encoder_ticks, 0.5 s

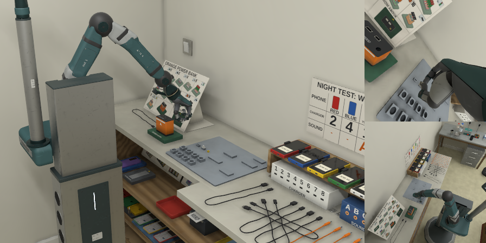R joints 105 21 119 7 -21, -70 -491 134, -19 9 -98, 3 -99 -10, 0, tips 18 38 106, 19 53 108, 7 45 62. Torso joints 665. Base. Camera -1752 605 960, 78 -50 -38, -54 -84 0
3239,2286,3406,2126,1812,0,18,38,106,19,53,108,7,45,62,665,0,0,2048

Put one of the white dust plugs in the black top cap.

3241,2287,3406,2126,1810,0,18,41,104,19,49,105,7,45,62,665,114,0,2049
